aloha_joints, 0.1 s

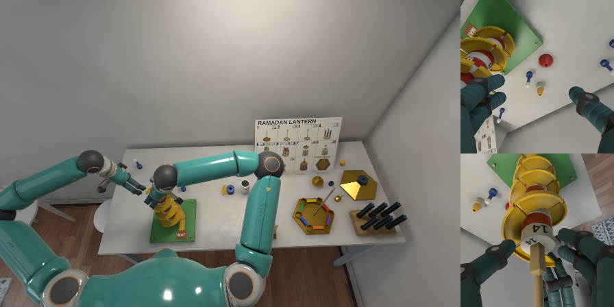R joints 123 50 -69 121 96 -74 -43, 382 51 308, 23 35 -91, -82 57 1, 50, tips 0 -34 146, 12 32 147, -12 32 147. L joints 105 78 -62 120 -78 83 112, 453 165 276, 19 -20 -96, 72 70 -1, 75, tips 0 46 145, 12 -46 147, -12 -45 147. Torso joints 434. Base. Camera -16 -199 1112, 57 -2 -82, -6 -100 -1
[1.826, 1.360, -1.076, 2.088, -1.359, 1.440, 1.956, 0.59, 0.000, 0.046, 0.145, 0.012, -0.046, 0.147, -0.012, -0.045, 0.147, 2.149, 0.866, -1.199, 2.117, 1.675, -1.290, -0.743, 0.39, 0.000, -0.034, 0.146, 0.012, 0.032, 0.147, -0.012, 0.032, 0.147, 0.434, 0.000, 0.000, 0.000]

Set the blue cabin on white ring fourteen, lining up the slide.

[1.809, 1.184, -1.162, 1.905, -1.469, 1.471, 2.003, 0.60, 0.000, 0.047, 0.145, 0.012, -0.046, 0.147, -0.012, -0.046, 0.147, 2.183, 0.940, -1.131, 2.151, 1.771, -1.336, -0.758, 0.47, 0.000, -0.039, 0.146, 0.012, 0.037, 0.147, -0.012, 0.038, 0.147, 0.434, 0.000, 0.000, 0.000]
